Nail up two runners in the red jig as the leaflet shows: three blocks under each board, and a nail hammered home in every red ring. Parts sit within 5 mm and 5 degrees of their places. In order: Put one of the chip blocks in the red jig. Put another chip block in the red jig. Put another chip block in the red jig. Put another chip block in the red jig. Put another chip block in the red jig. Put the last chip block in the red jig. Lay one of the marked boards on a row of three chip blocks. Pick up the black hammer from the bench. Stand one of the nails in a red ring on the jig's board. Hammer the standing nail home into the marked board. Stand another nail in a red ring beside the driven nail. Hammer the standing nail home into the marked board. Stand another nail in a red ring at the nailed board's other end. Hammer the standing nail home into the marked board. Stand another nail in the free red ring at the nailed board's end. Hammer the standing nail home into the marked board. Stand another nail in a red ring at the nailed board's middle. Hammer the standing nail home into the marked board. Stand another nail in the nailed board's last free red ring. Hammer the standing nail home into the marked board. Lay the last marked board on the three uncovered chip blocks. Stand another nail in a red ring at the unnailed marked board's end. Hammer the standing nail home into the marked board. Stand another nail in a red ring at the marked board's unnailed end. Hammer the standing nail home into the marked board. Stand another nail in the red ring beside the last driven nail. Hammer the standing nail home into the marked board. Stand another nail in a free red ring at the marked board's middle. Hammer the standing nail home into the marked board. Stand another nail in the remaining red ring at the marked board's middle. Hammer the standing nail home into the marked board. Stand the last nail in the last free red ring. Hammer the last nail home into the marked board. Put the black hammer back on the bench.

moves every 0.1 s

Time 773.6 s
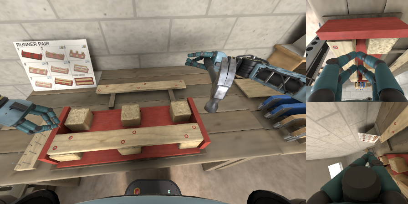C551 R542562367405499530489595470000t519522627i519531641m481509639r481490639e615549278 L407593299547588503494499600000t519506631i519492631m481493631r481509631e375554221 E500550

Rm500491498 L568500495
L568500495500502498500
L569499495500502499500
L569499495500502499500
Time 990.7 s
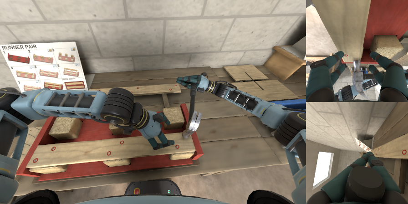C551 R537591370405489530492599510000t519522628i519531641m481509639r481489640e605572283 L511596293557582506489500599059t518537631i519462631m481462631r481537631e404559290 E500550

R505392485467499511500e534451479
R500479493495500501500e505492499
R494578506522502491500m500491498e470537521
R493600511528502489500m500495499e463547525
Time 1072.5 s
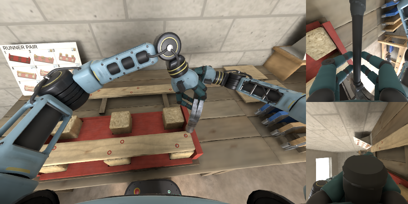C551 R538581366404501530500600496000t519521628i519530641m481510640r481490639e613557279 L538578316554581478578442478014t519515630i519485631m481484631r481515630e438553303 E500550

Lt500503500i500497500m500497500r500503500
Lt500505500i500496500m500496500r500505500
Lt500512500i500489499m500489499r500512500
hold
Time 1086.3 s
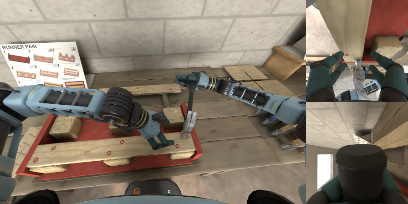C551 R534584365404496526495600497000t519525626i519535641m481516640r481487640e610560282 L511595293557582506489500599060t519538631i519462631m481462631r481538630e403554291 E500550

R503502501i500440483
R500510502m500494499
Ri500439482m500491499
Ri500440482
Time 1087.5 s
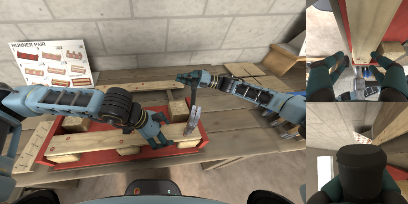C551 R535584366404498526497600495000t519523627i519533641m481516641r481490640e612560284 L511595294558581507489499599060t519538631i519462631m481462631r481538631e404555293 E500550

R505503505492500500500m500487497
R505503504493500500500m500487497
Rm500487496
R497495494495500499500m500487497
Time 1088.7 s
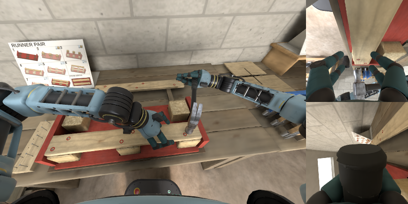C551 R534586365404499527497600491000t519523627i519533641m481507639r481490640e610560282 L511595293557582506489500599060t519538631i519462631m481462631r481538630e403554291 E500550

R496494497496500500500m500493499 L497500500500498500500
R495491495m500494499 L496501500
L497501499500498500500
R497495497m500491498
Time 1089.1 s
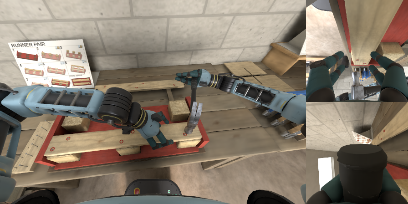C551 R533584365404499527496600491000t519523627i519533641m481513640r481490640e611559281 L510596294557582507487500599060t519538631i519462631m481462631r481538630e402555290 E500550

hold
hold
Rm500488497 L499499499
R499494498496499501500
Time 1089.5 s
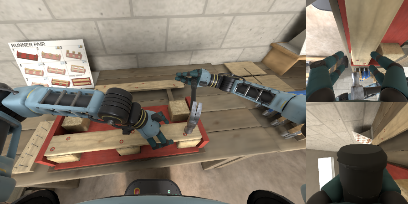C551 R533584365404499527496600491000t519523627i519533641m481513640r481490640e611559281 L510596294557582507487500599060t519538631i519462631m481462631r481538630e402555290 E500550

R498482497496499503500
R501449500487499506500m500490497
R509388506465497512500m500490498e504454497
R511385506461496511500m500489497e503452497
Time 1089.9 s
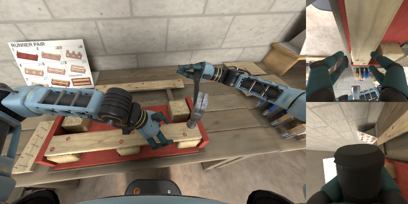C551 R534568365403495525490598481000t519523627i519533641m481511639r481490640e612554280 L510596293557582507487500599060t519538631i519462631m481462631r481538630e402555290 E500550

R500481499490499502500m500489497e499492502 Le501501500
R485605490529503489500m500491498e491546507
R476684487556506482500m500498500e475586515
R480655487549506485500m500505502e473576511
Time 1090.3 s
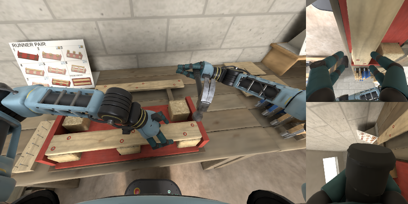C551 R532583365403496525495600497000t519523627i519533641m481505638r481489640e610561283 L510596294557582508487500599060t519538631i519462631m481462631r481538630e402555291 E500550

R496529494508502497500m500504501e497513501
R512398503466498508500i500447486m500504501e520450491
R522318509442495516500i500444484e523416489 Le499500500
R518346506449496514500i500452489m500501500e511431493
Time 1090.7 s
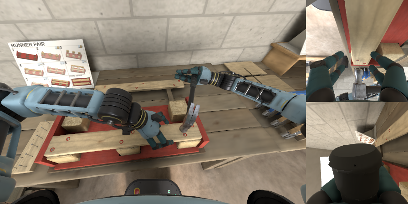C551 R534571365403495525490598484000t519523627i519532641m481520641r481489640e612556281 L510596293557582507487500599060t519538631i519462631m481462631r481538630e402554290 E500550

R502471498487499502500i500471497m500493499
R486603491530503490500i500469496m500494499e491546508
R476684487558505483500i500464495m500493498e475587514
R480655486550505485500i500458495m500496499e473577511
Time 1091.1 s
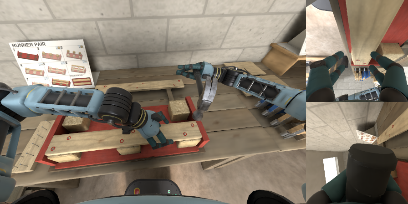C551 R533574365403496525492599485000t519526625i519538641m481512640r481490640e610561283 L510596294557582508487500599060t519538631i519462631m481462631r481538631e402554291 E500550

R495528493509502497500i500456494e497515500
R508429500475499505500i500452492m500498500e516464494
R511428502473499504500i500449491e516460495
R507479501484500500500i500446489m500498500e503485502
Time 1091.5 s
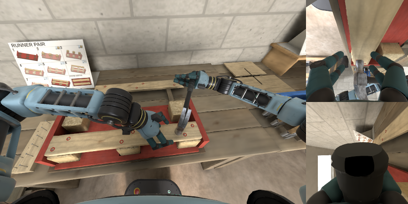C551 R532583364403496526495600494000t519525625i519537641m481517641r481489640e611561281 L510596293557582508487500599060t519538631i519462631m481462631r481538630e402554291 E500550

R502510501i500445487m500495499e497499505
Ri500442486m500494499e497502504
R499501499498500499500i500441485m500492499
Ri500439483
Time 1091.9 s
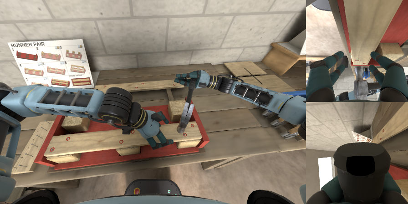C551 R533586364403498526496600491000t519524626i519535641m481519641r481490640e610561281 L510596293557582507487500599060t519538631i519462631m481462631r481538630e402554290 E500550

Ri500440482m500490498
Ri500440482m500489498
R499482498493500502500i500439481m500488498
R499441491486499506500m500489498e511476491
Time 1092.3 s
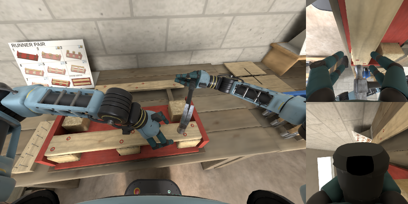C551 R533586364403499526497600492000t519523627i519533641m481516640r481490640e611560281 L510596294557582507487500599060t519538631i519462631m481462631r481538630e402554291 E500550

R497442490490499506500e510477492
R493523499514501498500m500487498e490515510
R490598509533503491500m500487497e469552523
R492600511529503491500m500489497e469552521
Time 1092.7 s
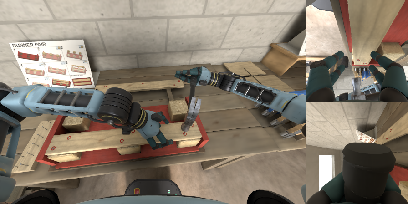C551 R531586365403495526496600505000t519523627i519533641m481509639r481490640e610562284 L510595294557582508487500599060t519538631i519462631m481462631r481538631e402554292 E500550

R497527503506501498500e492514504
R505422489473498506500i500441482m500499500e523460486
R507397484468498508500i500440481m500503501e529447481
R501484495498500500500m500505501e503493499
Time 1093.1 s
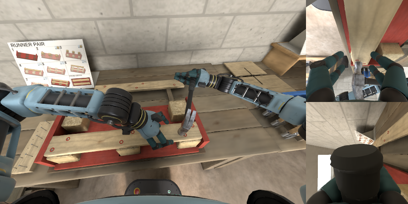C551 R532577363404495526493600495000t519523627i519532641m481512640r481489640e612558280 L510596293557582507487500599060t519538631i519462631m481462631r481538631e402554290 E500550

R493578507524502492500i500459492m500498500e473540519
R492595512527502491500i500457491e469549520
R497526504506501498500i500453490e491513507
R505421490474499507500i500450489e524458485
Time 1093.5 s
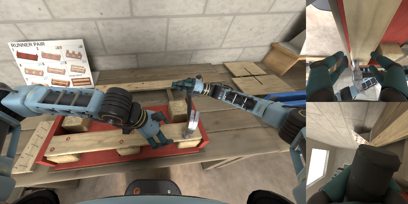C551 R530597365403495526498599514000t519525626i519535641m481510640r481489640e605568284 L510596294557582507487500599060t519538631i519462631m481462631r481538630e402554290 E500550

R507396484468498509500i500446487m500501500e530448479
R500484495497501500500i500444486m500501500e504494497
R493578507523502492500i500457492m500495499e473541518
R492596512527503491500i500455492m500496499e469548521
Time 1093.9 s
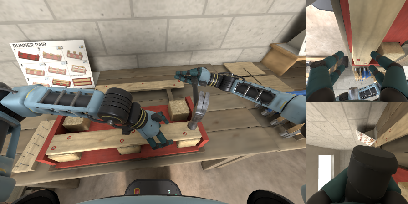C551 R532586365404495526496600505000t519524626i519534641m481513640r481490640e609563284 L510596294557582508487500599060t519538631i519462631m481462631r481538630e402554292 E500550

R498527504507501498500i500452490m500498500e491513507
R505421490475499506500i500449489m500498499e524460486
R507396483469498508500i500447488e530449480
R500484494497501500500i500443486m500499500e503495500
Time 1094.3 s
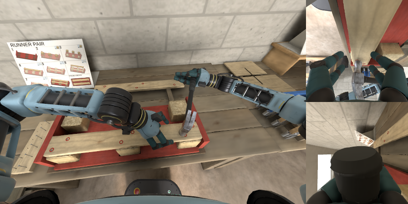C551 R532577363404495526493600496000t519524626i519534641m481518641r481490640e612558280 L510595293557582507487500599060t519538631i519462631m481462631r481538631e402554290 E500550

R493578507523502492500i500457493m500495500e473541518
R492596512527502491500i500456492m500495499e468549522
R497544506509501496500i500451490m500497499e485522510
R504479495484500501500i500448489e510484496
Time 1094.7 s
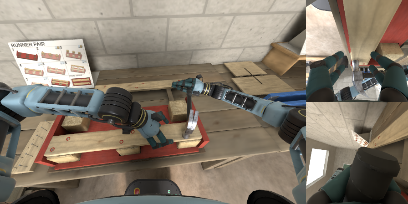C551 R531598366404495526499599514000t519525626i519536641m481510640r481488640e605568284 L510596294557582507487500599060t519538631i519462631m481462631r481538631e402554290 E500550

R508451490473500503500i500445487e520467489
R506458492478500502500i500443486e515473491
Ri500441484m500500501e505488498
R500494500i500440483m500493499
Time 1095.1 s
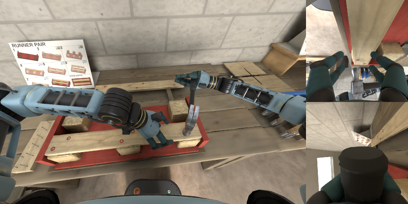C551 R533586365404499526497600492000t519524626i519535641m481516640r481490640e611560282 L510596294557582508487500599060t519538631i519462631m481462631r481538631e402554291 E500550

Ri500440482m500493499
Ri500439481m500493499
R499491498496500501500m500493499
R499476499496500503500
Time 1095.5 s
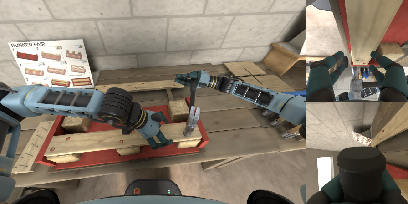C551 R533585364403499526497600493000t519523627i519533641m481517641r481490640e611560281 L510596294557582507487500599060t519538631i519462631m481462631r481538630e402554290 E500550

R502441503487499506500m500492499e504477499
R511383509465497512500m500491499e503449498
R512381507460496511500m500489498e502447499
R500480498490499501500m500485497
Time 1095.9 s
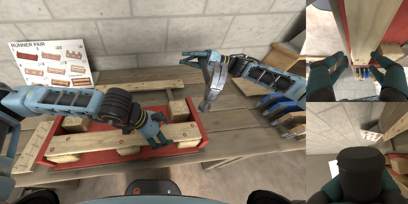C551 R536555367403494525487594469000t519523627i519533641m481517641r481490640e612548280 L510596293557582507487500599060t519538631i519462631m481462631r481538631e402554290 E500550

R485603489529503489500m500485497e492546507
R475686486556506482500e477587513
R479657487549506485500m500501500e474575511
R495530494508502497500m500503501e497512501
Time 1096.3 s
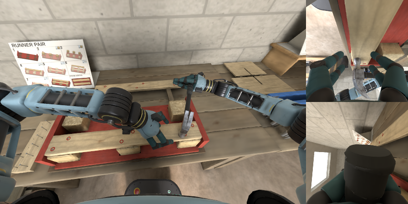C551 R530597364404495526499599514000t519523627i519533641m481507639r481490640e606568283 L510596294557582507487500599060t519538631i519462631m481462631r481538631e402554290 E500550

R512398503466498508500i500444483m500503501e519449492
R523318509443495516500i500441481e520414490
R519346507450495514500i500445485e509433494
R502471498487499502500i500469496
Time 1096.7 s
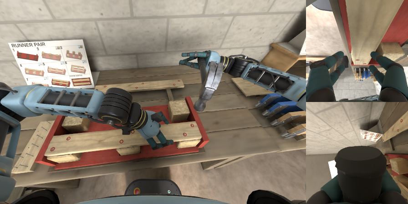C551 R536555367403495524487594468000t519523627i519532641m481516641r481489640e612548281 L510596294557582508487500599060t519538631i519462631m481462631r481538630e402554291 E500550

R485604491530503490500i500467495m500492498e492546507
R476685486557506482500i500462494m500494498e478585513
R480654486550506485500i500457494m500499500e474575511
R495527494509502497500i500453492m500501500e497514500
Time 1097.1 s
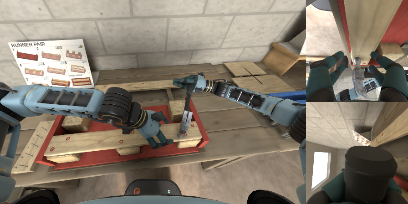C551 R530598364404495526499599513000t519526625i519537641m481510639r481490640e607568283 L510596294557582507487500599060t519538631i519462631m481462631r481538630e402554290 E500550

R511397503466498508500i500451491e519450491
R523319510443495515500i500447489e520414490
R519346507450495514500i500451491m500498500e509431495
R502470498487499503500i500464495m500492499e501486500 Le501500500
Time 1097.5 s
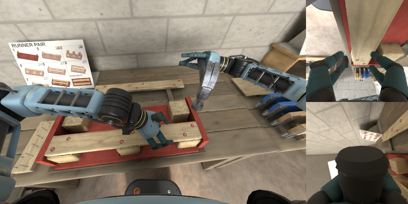C551 R536556367403495524487594468000t519524626i519535641m481518641r481490640e612548281 L510596294557582508487500599060t519538631i519462631m481462631r481538630e402554291 E500550

R485602491530503490500i500462495m500493499e492546507
R475683486557506483500i500458493m500495499e478586512 Le501503501
R480653486550505485500i500454493e474576511
R495528493509502497500i500450491m500499500e497514500
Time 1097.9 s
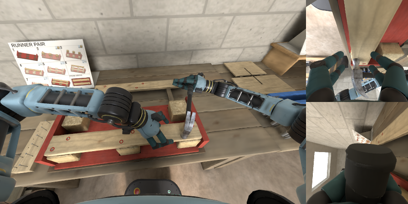C551 R530598363403495526499599513000t519526625i519537641m481512640r481490640e606568283 L510596294557582507487500599060t519538631i519462631m481462631r481538630e402554290 E500550

R508428501475500505500i500449490m500497499e516463494
R512428503474500504500i500446489m500499500e516461494
R508478502485500500500i500442486e503485501
R503508502i500442485m500495499e496500506
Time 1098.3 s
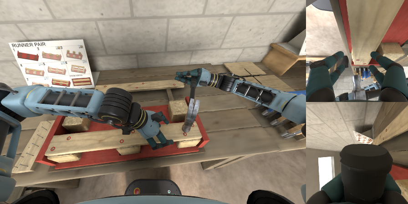C551 R533583365404499526496600492000t519525626i519536641m481516641r481490640e611559282 L510596294557582508487500599060t519538631i519462631m481462631r481538631e402554291 E500550

Ri500440483m500493499e497502503
Ri500440483m500490498
R498497497496500500500i500440482m500491498
Ri500439481m500490498
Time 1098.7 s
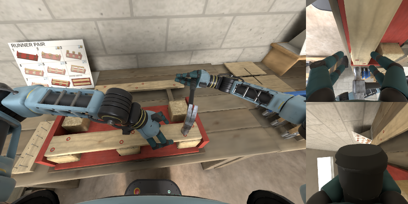C551 R533585365404499526497600493000t519524626i519534641m481516640r481490640e610560282 L510596293557582507487500599060t519538631i519462631m481462631r481538630e402554290 E500550

Ri500440482m500489498
R499496499494500500500i500439481m500487497 L503498500500500499500
R500490499492500500500i500440482m500487497 L513492501501500496500
R501479498490500501500i500439481m500488497 L519489501501500495500
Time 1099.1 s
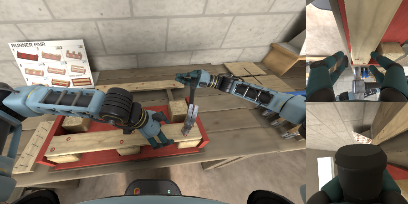C551 R533585365403499526497600492000t519524627i519533641m481511639r481490640e611560282 L512595294558581508487500599060t519538631i519462631m481462631r481538630e403555291 E500550

R502464497486500503500i500440482m500488497e505481498 L515490500501500495500
R503452497482499504500i500440481m500489498e506476496
R502444497480499505500e506473497
R501449497481499504500e503477498 L503500499500500497500
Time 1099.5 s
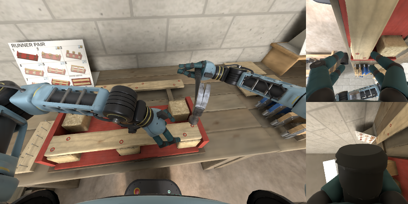C551 R534570364403499526493597478000t519523627i519533641m481510639r481490640e613553280 L516593294562578508487500599060t519538631i519462631m481462631r481538630e405555293 E500550

R500466498486499503500m500492498e501484499 L515500500501500491500
Ri500440481e499493502 L527500502502500485500
Rm500493499 L533499503503500481500
R500499499 L535498503503500479500
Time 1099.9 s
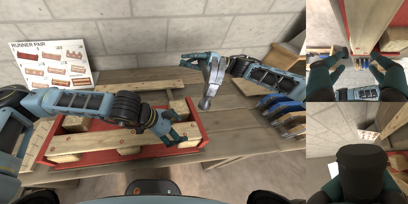C551 R535562364403498525490595469000t519523627i519533641m481510640r481490640e614549279 L524592296572569509487500599060t519538631i519462631m481462631r481538630e408559294 E500550

L535498502503500479500
R499498498495500499500 L536498502502500479500
L536499502502499479500e517534498
L531499502502499481500e515532496
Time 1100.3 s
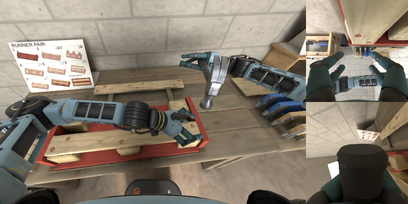C551 R535562364403499525491595469000t519523627i519533641m481514640r481490640e614549279 L537592297586550511487500599060t519538631i519462631m481462631r481538631e413570294 E500550

L519499500502500487500
hold
L501499499
Rm500488497
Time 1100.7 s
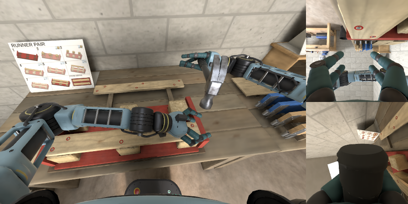C551 R535562364403499525491595469000t519523627i519533641m481514640r481490640e613549279 L542591298591540512487500599060t519538631i519462631m481462631r481538631e415576293 E500550

hold
R499499498495500500500 L497497498
L491491498
L481483497t500490501i500510500m500510500r500490501
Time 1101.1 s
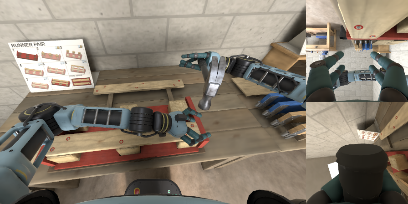C551 R535562364403499525490594469000t519523627i519533641m481509639r481490640e614549279 L541590298591539512487500599060t519538631i519462631m481462631r481538631e415575293 E500550

L467475498500500501500t500488501i500512500m500512500r500488501
Rm500492498 L455476500501502503500t500488500i500512500m500512500r500488500e458463488
R498498499 L446485506501504506500t500487500i500512500m500512500r500488500e450456480
L441496512501505508500t500487500i500512500m500512500r500487500e450457472
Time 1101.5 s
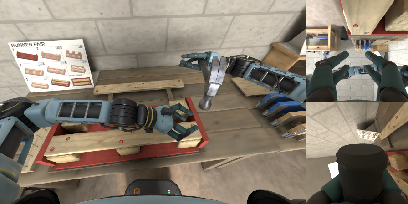C551 R535562364403498525490594469000t519523627i519533641m481509639r481490640e614549279 L530584298590541511488499599036t519526631i519473631m481473631r481526631e402565288 E500550

Rm500492498 L439503516500506510500t500498499i500503499m500504499r500497499
L438506518501506510500t500490496i500516495m500516495r500484495
Rm500493499 L437507517501507511500t500499500i500503500m500503500r500497500
L437508517501507511500t500490497i500514495m500514495r500486495
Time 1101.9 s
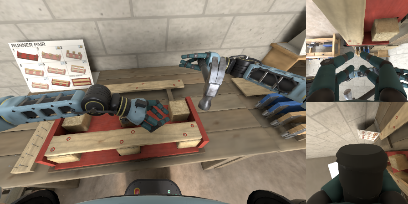C551 R535563364403499525490594469000t519523627i519533641m481510639r481490640e614550279 L506586304585553506495497600010t519514629i519487629m481488629r481512629e387556275 E500550

L437509517500508511500t500484493i500522488m500522488r500477488
Rm500492498 L437509517500508511500t500500501i500501500m500501500r500499500
Rm500493498 L437509517501507511500t500507504i500491505m500491504r500509504
L437509517501507511500
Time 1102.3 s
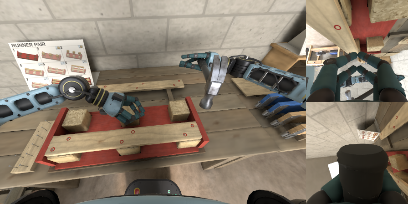C551 R535563364403499525490594469000t519523627i519533641m481514640r481490640e614550279 L484589310578563499504496600003t519511630i519492628m481491628r481509628e380555264 E500550

Rm500491498 L437509517501507511500
L437508517501507511500
L437509518501507511500m500499501r500501501
Rm500488497 L438509517501507512500
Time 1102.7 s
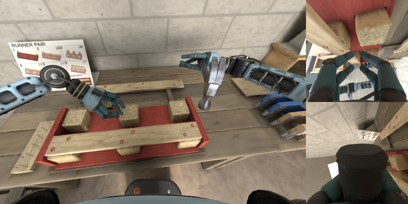C551 R535563364403499525490594469000t519523627i519533641m481513640r481490640e614550279 L462592316569572494512496599012t519514631i519486631m481485631r481514631e377554258 E500550

Rm500488497 L437509518501507512500
R497498498 L437509517501507512500
R492498496495499499500m500490497 L437509517501507512500
R482499492495497499500m500490497 L438510517501506512500
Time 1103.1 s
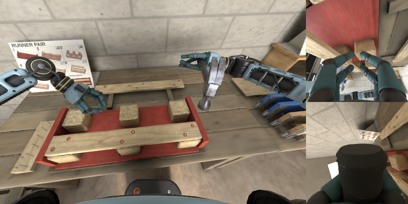C551 R534562364403499525491594468000t519523627i519533641m481508639r481490640e614550279 L440596322558581490521497598012t519514631i519486631m481485631r481515631e377554257 E500550

R470500488496494500500m500490497 L438509517501506512500
R466501486496494500500m500490497e490499511 L445508515500506510500e504498511
R475500490496495500500e492498509 L464505509500504507500e503497508
Rm500492498e496496504
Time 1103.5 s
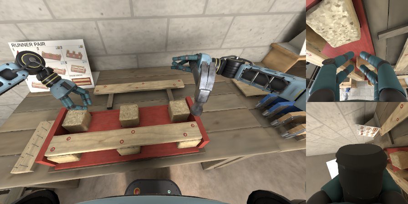C551 R524563360402499519493594468000t519523627i519533641m481506638r481490640e612550282 L421599327548586486527500596012t519514631i519486631m481485631r481515631e378553259 E500550

R498498497
hold
Rm500492498
hold
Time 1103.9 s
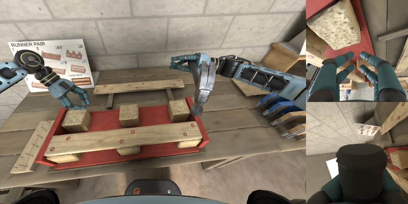C551 R523562360402498518493595468000t519523627i519533641m481507638r481490640e611549282 L420598327547587487528500596012t519514631i519486631m481485631r481515631e378553259 E500550

Rm500492499
Rm500493499 L501500499
Rm500494499
Rm500495499
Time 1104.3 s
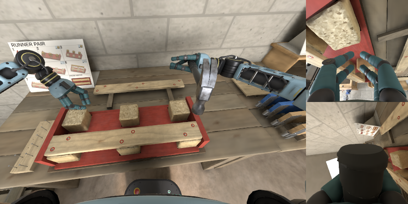C551 R523562360402498518493595468000t519523627i519533641m481513640r481490640e611549282 L420599327547587487528500596012t519514631i519486631m481485631r481515631e378553259 E500550

Rm500491498
hold
Rm500490498
hold
B500503506
B499508520
